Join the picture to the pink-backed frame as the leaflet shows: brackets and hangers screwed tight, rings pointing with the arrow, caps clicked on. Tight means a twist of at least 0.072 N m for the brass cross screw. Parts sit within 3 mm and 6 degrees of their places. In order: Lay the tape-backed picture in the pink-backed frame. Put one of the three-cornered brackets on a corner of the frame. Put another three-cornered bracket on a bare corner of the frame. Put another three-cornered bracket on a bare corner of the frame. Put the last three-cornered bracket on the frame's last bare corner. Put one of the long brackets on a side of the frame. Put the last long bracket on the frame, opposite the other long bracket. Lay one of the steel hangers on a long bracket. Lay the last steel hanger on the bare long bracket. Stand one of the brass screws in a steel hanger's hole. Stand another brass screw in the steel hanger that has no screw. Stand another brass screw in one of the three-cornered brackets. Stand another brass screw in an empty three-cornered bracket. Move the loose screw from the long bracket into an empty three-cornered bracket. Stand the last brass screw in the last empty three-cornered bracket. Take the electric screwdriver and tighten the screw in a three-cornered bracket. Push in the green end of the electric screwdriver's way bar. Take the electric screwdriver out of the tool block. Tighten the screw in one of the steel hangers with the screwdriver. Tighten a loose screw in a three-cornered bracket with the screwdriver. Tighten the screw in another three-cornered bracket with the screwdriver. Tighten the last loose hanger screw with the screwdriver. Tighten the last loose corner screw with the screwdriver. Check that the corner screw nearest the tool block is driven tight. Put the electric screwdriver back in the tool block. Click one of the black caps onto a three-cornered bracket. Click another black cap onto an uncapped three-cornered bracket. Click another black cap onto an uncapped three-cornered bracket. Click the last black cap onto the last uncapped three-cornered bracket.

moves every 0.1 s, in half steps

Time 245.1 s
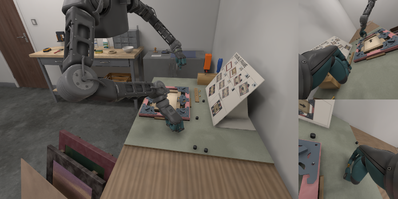C531 R524634395499600500569501428005t517532607i518560608m507544565r490542557e443549358 L556608539507592461482540590000t521456580i517452625m506456575r490460566e495514612

R500510500
R500510500
R500510500e506502502
R500510500e507502500
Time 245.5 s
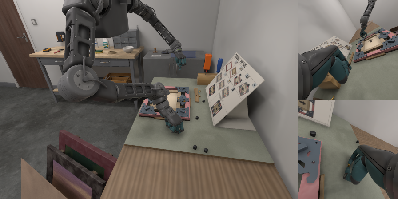C531 R524636395499600500569501428005t517532606i518560608m507544565r490542557e443550359 L556609539507592461482540590000t521456580i517452625m506456575r490460566e495514612

R500500500
hold
hold
hold
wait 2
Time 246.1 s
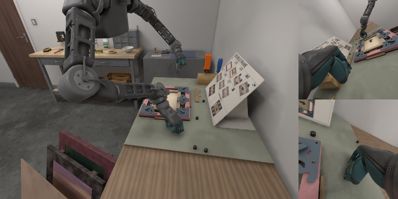C531 R524636395499600500569501428005t517532606i518560608m507544565r490542557e444550358 L556608539507592461482540590000t521456580i517452625m506456575r490460566e495514612

Rt499502499 L500496500
Rt500501499i501498499 L499472504504498501500
Rt500499500i500501500 L502442508509496501500
Rt500497500i499503500 L503412517515492503500
